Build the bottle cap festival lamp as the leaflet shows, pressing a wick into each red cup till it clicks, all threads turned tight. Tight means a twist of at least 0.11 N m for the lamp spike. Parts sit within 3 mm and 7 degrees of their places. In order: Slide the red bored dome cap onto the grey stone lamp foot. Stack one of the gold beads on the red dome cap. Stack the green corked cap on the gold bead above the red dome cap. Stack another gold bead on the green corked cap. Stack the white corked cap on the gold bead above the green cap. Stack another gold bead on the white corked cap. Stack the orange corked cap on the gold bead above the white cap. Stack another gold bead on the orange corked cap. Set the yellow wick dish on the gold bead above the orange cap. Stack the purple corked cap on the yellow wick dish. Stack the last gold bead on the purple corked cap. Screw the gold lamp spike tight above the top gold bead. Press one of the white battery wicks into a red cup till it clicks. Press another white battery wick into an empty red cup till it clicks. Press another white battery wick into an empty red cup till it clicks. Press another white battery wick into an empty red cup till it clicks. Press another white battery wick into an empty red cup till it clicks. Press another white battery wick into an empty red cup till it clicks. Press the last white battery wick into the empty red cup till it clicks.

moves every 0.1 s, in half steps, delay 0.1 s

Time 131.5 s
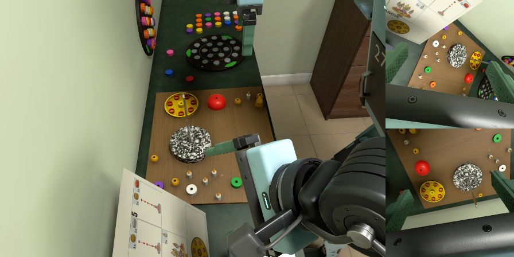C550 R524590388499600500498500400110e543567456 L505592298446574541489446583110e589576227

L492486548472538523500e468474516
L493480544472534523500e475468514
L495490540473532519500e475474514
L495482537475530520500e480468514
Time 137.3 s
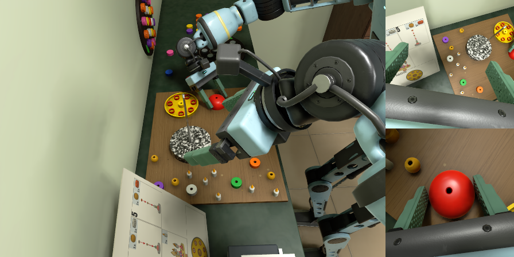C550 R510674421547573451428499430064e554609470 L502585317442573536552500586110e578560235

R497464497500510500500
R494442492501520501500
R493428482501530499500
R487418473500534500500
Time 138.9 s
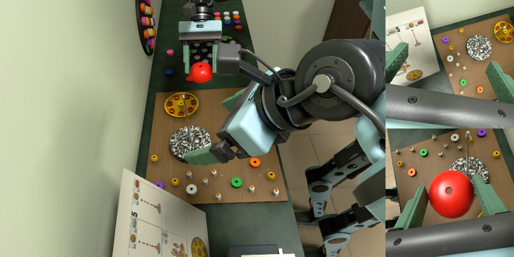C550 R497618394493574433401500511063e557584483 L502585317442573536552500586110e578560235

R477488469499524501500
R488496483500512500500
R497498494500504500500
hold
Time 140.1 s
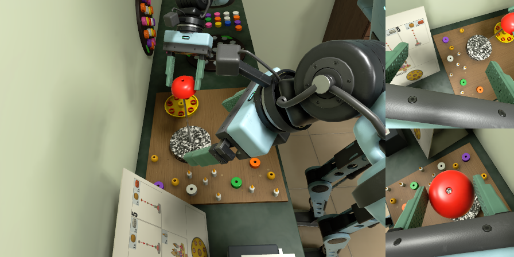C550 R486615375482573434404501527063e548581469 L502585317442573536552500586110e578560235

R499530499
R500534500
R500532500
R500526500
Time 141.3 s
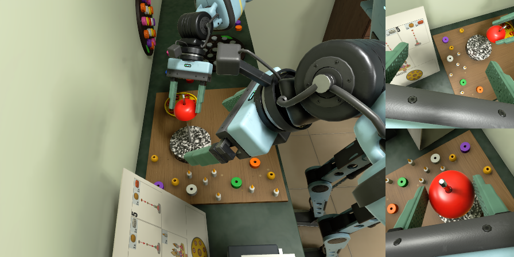C550 R486636374481573434404500528063e548591468 L502585317442573536552500586110e578560235

R500600500
R501596501
R501586501e505538486
R500566500
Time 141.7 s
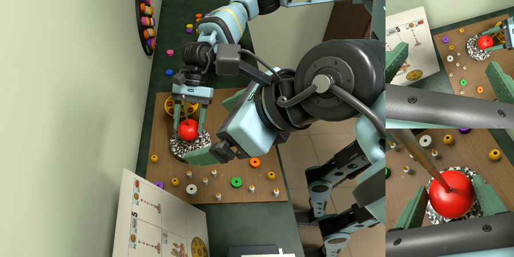C550 R486657375482573434404501527063e549603465 L502585317442573536552500586110e578560235

R500544500500500500517
R501524501
R500506500
hold
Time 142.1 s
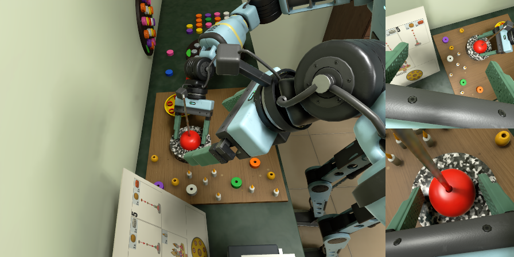C550 R486668375482573434404501527080e549608463 L502585317442573536552500586110e578560235

R500500500
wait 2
R507492521501504501500 L506522508500500500460
R516484544501508501462 L512550517500500500460
R531478569500514500500 L517576525499500499460e490516502
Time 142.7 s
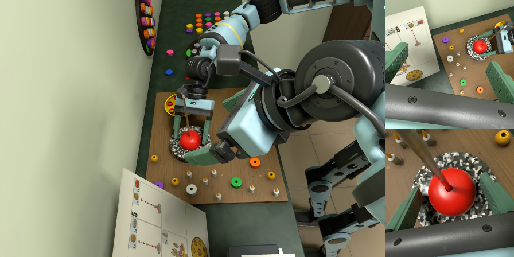C550 R486667376481573434404500528080e550607464 L503586317442573536552500586110e578560235

R545476580500520500500 L520592531499500501460e487516504
R560478584500524500500 L522600535499500501466e480524506
R572482578500524500500 L524604535
R577484575500524500500 L523606534
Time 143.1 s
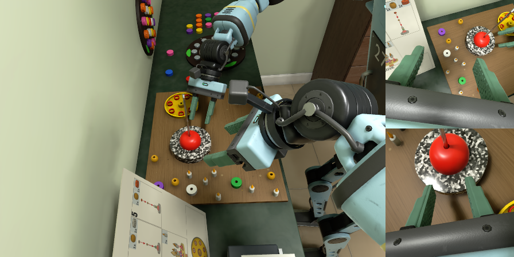C550 R495662392471573438409499541042e559600482 L507605324441573535552500586070e575564236

R579484574500524500500 L523604534
R580486573499524499500 L523604534
R580488573499522499500 L522596532
R577494570500522500500 L519580527
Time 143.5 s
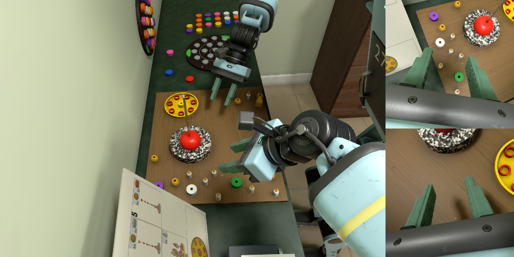C550 R512659408461573444418500557042e577597499 L512628331442573535552500586048e568574239

R569506561501522499500 L513556518e479530519
R544520540500520500500 L507530510e487512510
R521532521500516500500
R507524507
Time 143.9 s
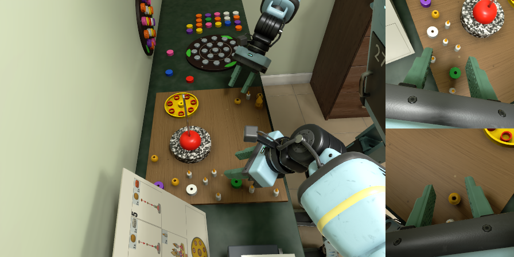C550 R526660421452573451428500570042e595595508 L515640335442573535552500586048e563581243

hold
L499500499
hold
hold
hold
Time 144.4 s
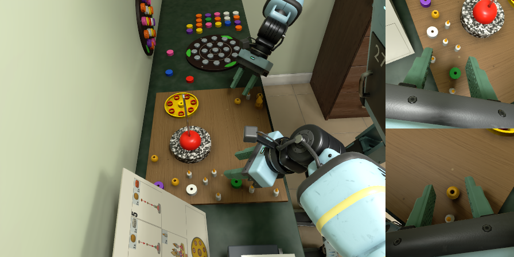C550 R527663422451573453431500572042e595597508 L515640335442573535552500586048e563581243

hold
L499500499
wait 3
R497520497
R496540496
R494550494 L500502500
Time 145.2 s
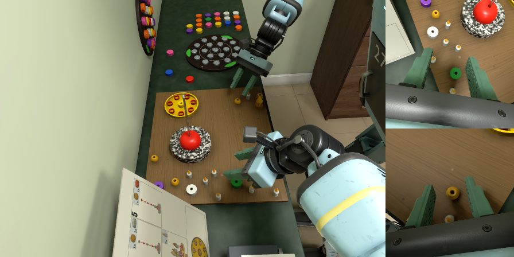C550 R527664422451573453431500572042e595597508 L515640335442573535552500586048e563581243

R496544496499502499500e486518489
R499530496
R499516499
R499510499
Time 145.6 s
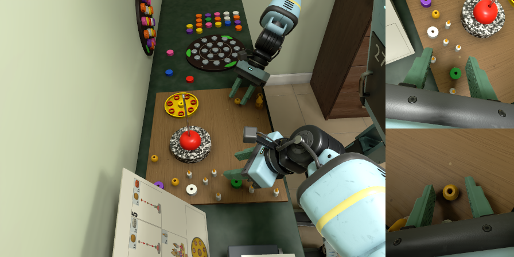C550 R526673421451573453431501573042e592602506 L515640335442573535552500586048e563580243

R497504500
hold
hold
R500500500500500500460
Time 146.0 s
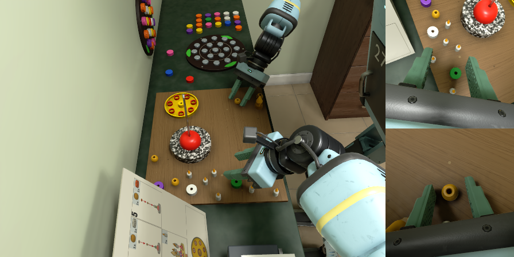C550 R526674421451573453431501573042e592602505 L515641335442573535552500586048e563581243

R500500500500500500460
R500500500500500500464
hold
hold
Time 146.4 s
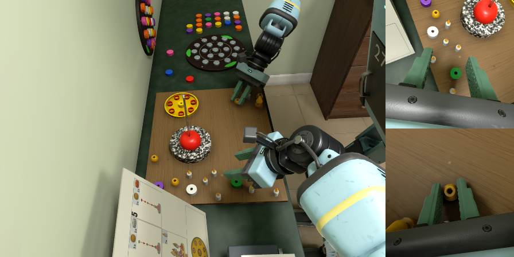C550 R526674421451573453431501573021e592602505 L515641335442573535552500586048e563581243

hold
R500480497 L503516506
R497456494 L507534513
R489434489 L514554520
R480420478 L517566525
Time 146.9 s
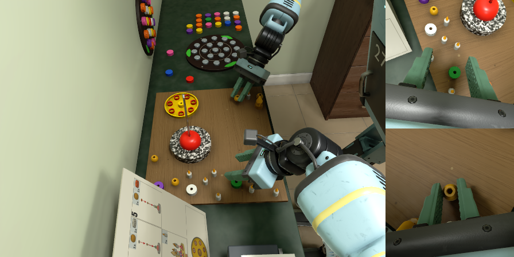C550 R525668420451573453431501573021e592601506 L516645337442573535552500586048e562583244

R471416466e466474492 L519570527500502500500
R464418457 L516568524
R457422450 L510554515
R454424447499498501500 L501538507501500499500
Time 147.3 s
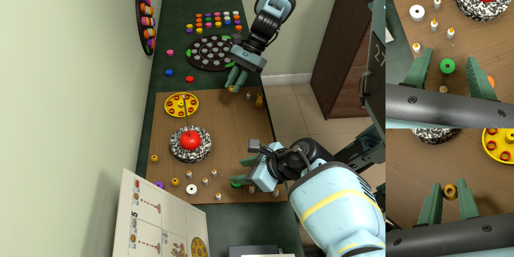C550 R518649411451573453431501572021e583595503 L520661342442574535552500585048e558595250

R451426447 L500520503
R453426448e437476461 L500508500
R454426447e437468458
R454426447
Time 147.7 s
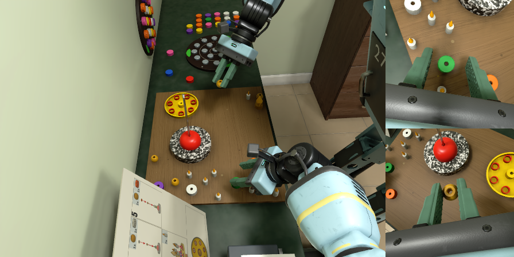C550 R509635401451573452430500572021e573592497 L520664343443574536552499585048e558597251

R453428445
R453432445
R451438444
R450450445
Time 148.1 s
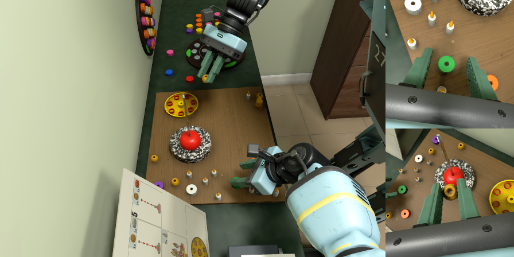C550 R499620389451573452430500572021e560586487 L520664343443574536552499585048e558597251

R457468455
R469486469
R484496485
hold
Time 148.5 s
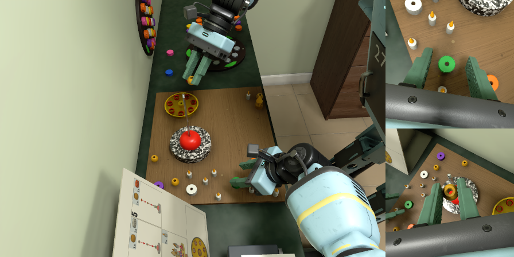C550 R490614381451573452430500572021e552583476 L520664343443574536552499585048e558597251

hold
hold
R491504492 L497520503
R483506483e488494480 L494540506
R479506479 L494548506
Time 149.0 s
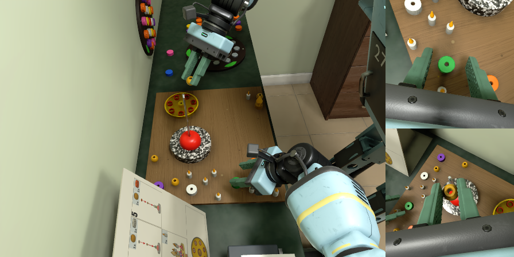C550 R490614380451572452430500572021e551583475 L519665343443574536552499585048e557598251

R480502480 L493542504
R484504485 L496532501
R490506490 L499518501
R494510494
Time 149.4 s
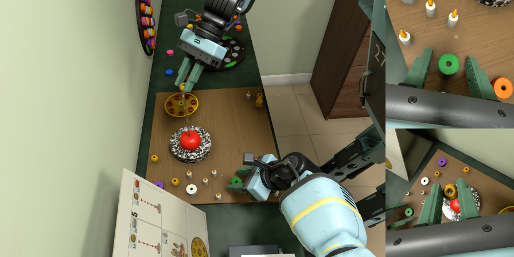C550 R486615376451573452430500572021e548582470 L518674344443574536552499585048e557603253

R499512499 L500504500
R500516500
R500522500 L500500500500500500460
R500536500 L500500500500500500460
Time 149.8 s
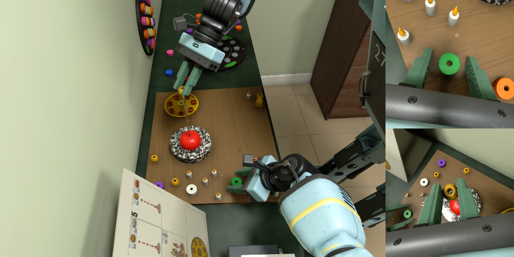C550 R485617375451573452430500572021e548584470 L518675344443574536552499585048e557604254

R500550500 L500500500500500500460
R499574501 L500500500500500500466
R499590501
R500600500e504546496
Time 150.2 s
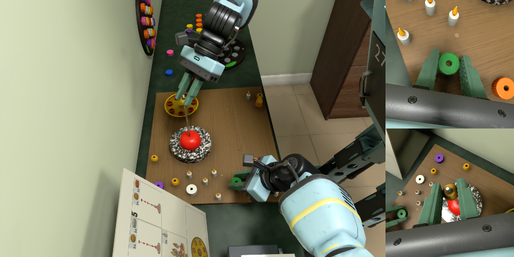C550 R485628375451573452430500572021e548590469 L518675344443574536552499585029e557603254

R501602501
R501596501
R501588501
R500568500
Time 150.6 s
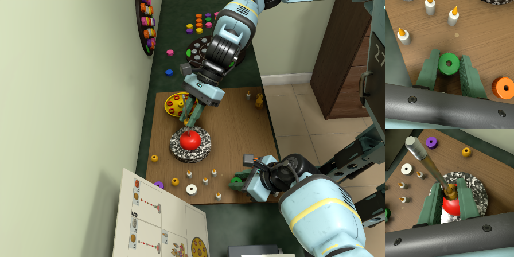C550 R485650375451573452430500572021e550600468 L518675344443574536552499585029e557604254

R500546500501500499516
R500522500
hold
hold
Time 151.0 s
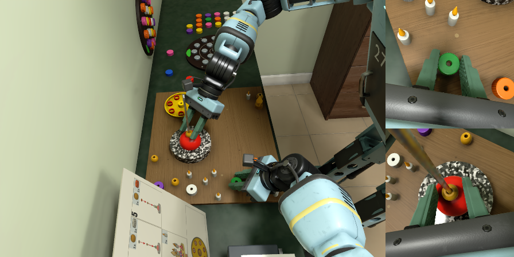C550 R485660375451573452430501572037e551606466 L518675344443574536552499585029e557604254

hold
hold
R513494513 L499480501
R526490525e515490534 L496456504
R540496536e523492545 L490430510
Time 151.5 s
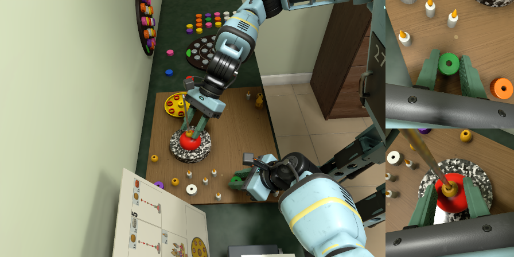C550 R487659378451573452430500572037e552605470 L518670344443574536552499585029e557601253

R551506542500500500511e532502551 L486416517
R558520543e539512552 L476410527
R558528543e543514548 L468408536
R547524535500500500500e536510538 L464410540
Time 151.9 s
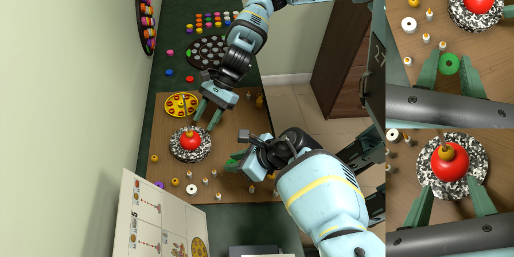C550 R498662386451573452431500572048e558606478 L514654348443574536553499585029e553593254

R533512524 L461410543
R519508513 L462416541
L459414541501500501500
L459414541e482442538
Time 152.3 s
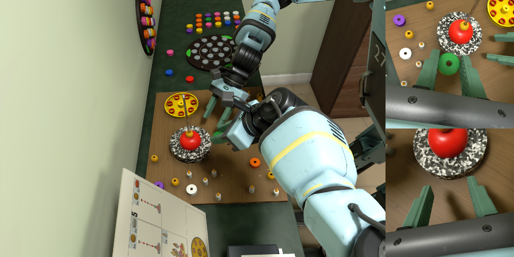C550 R504664390451573452431500572048e564608484 L506636357443574536553500585029e548580262

L460416544
L457424547
L455438549
L459462541
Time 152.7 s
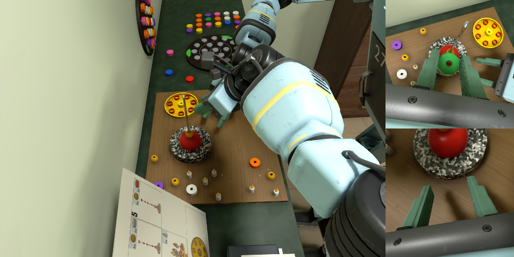C550 R504664390451573452430500572048e564608484 L496619367442573536553499585029e544569271

L469484531
L483494517
L494498506
hold
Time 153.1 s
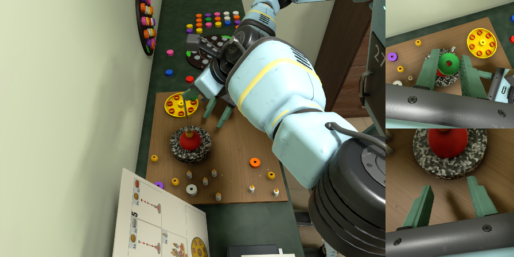C550 R504664390451573452430500572048e564608484 L491615373442573536553499585029e541567278

hold
L490502507
L480504517
L478504523
L479502521
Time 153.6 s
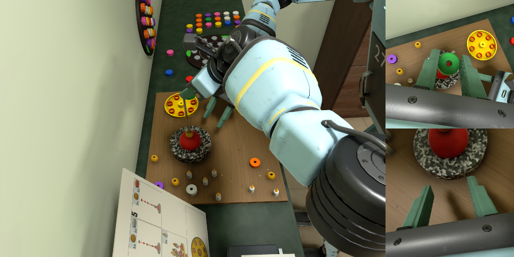C550 R504664390451573452430500572048e564608484 L489615374442573536553499585029e541567280

L485504516
L489506511
L494510506
L497512500
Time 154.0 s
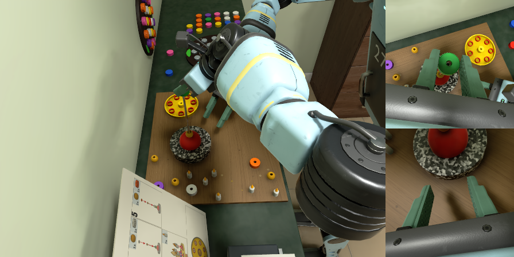C550 R504664390451573452430500572048e564608484 L485616378442573536553499585029e539568285

L500516500
L500520500
L500532500
L500546500
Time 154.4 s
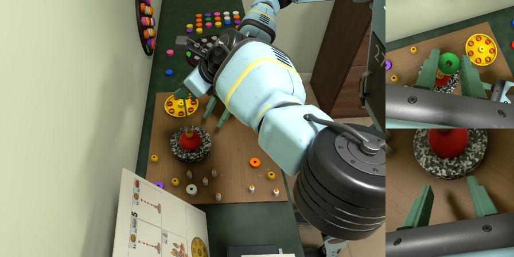C550 R504664390451573452430500572048e564608484 L485620378442573536553499585029e539570285

L499566499
L499582499
L499592499
L499594499e497548511
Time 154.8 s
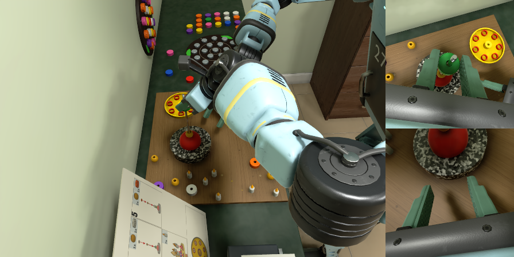C550 R504664390451573452430500572048e564608484 L485633378442573536553499585029e538578286

L499588499499498499500e499544513
L499578499
L499560499
L499538499500500500515
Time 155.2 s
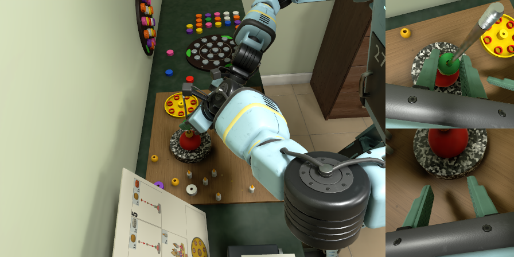C550 R504664390451573452430500572048e564608484 L485653378443574536552499585029e538590288

L499518499
L499508499
hold
hold
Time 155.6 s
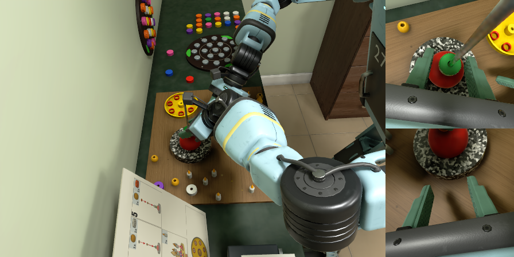C550 R504664390451573452430500572048e564608484 L485657378443574536552499585044e538592289

hold
hold
hold
L501498501
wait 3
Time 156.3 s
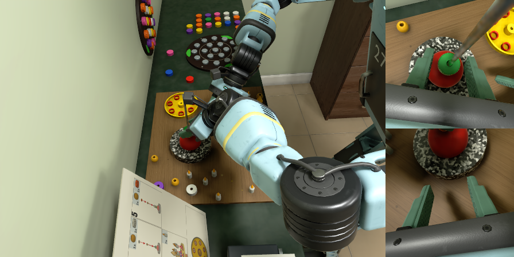C550 R504664390451573452430500572048e564608484 L485657378443574536552499585044e538591289

L515492487
L527486470
L516482449500500503500
L495484434
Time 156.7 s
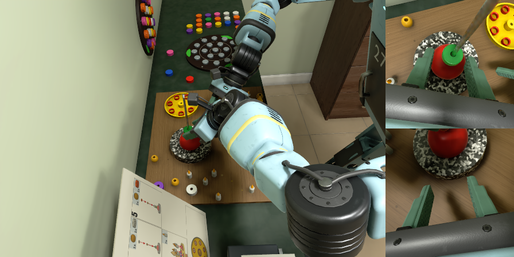C550 R504664390451573452430500572048e564608484 L489654372442573536552500585044e539590282

L458490434
L427496446
L406498476
L400502503
